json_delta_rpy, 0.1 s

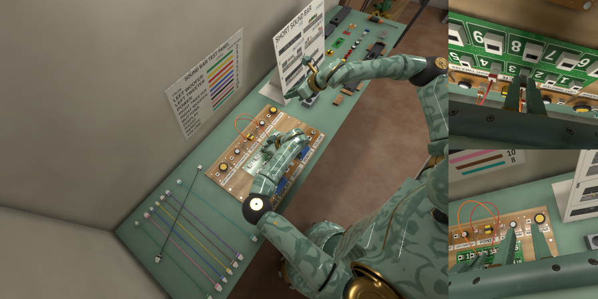R 665 -182 232, 61 11 -79, 18 -98 0, 26. L 609 -6 53, 51 8 -85, -17 99 0, 11. Base. Camera 357 392 869, 40 -28 -87, -66 -75 -6

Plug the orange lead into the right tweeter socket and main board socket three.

{"left": {"position": {"x": 0.8, "y": -0.6, "z": -3.7}, "grip": 0.00}}
